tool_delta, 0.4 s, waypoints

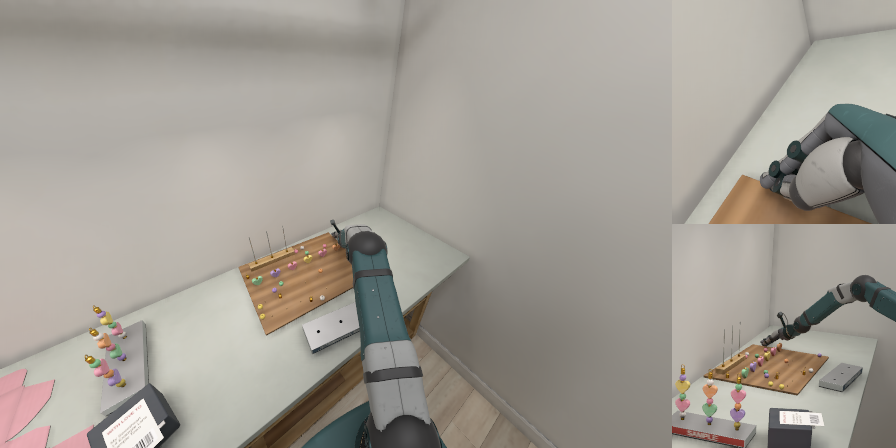R -10 695 898, -64 57 52, 71 17 68, 0, tips 13 48 122, 24 44 123, 4 54 126. Base. Camera 717, 0 57 82, 100 0 0

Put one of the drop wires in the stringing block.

R494480500502499499500t504513494i496492496m501491496 B500500500
